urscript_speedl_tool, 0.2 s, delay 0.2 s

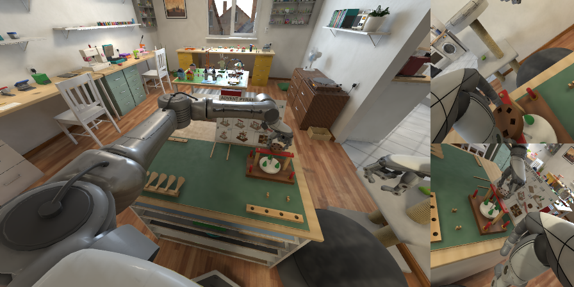R 521 408 259, 0 100 0, -51 0 86, 6, tips 17 35 123, 18 67 124, 7 47 80, -11 44 71. L 297 469 502, 0 100 1, -99 0 16, 36, tips 12 -12 134, 16 -80 135, 7 -49 68, -11 -46 60. Base. Camera 648, 0 66 75, 100 0 0

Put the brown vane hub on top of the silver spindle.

speedl(in_tool([0.000, 0.000, 0.000, 0.00, 0.00, 0.00]), a=5) # right
rq_move(240) # right
set_thumb([0.000, 0.000, 0.000]) # right
set_index([0.000, 0.000, 0.000]) # right
set_middle([0.000, 0.000, 0.000]) # right
set_ring([0.000, 0.000, 0.000]) # right
speedl(in_tool([0.002, 0.002, 0.024, 0.00, 0.00, 0.00]), a=5) # left
rq_move(204) # left
set_thumb([0.000, 0.000, 0.000]) # left
set_index([0.000, 0.000, 0.000]) # left
set_middle([0.000, 0.000, 0.000]) # left
set_ring([0.000, 0.000, 0.000]) # left
set_base([0.000, 0.000, 0.00])
